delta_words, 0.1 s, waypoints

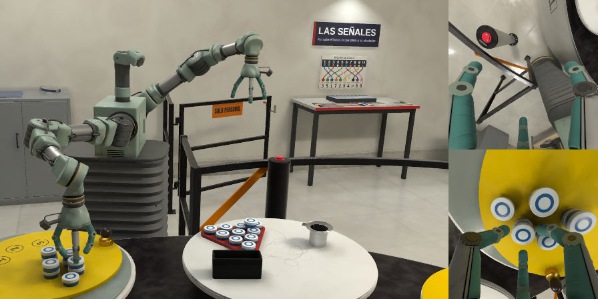R -400 673 1302, 0 100 0, -33 0 94, 53, tips 0 -35 147, 30 17 147, -30 17 147. L 124 338 2172, 0 100 0, 2 0 -100, 142, tips 0 82 147, 71 -41 147, -71 -41 147. Base. Camera 837, 1 26 97, 100 -4 0

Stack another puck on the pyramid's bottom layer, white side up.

R down 20 close 1t500500500i500500500m500500500 L up 1 tipaway 0 B499500500
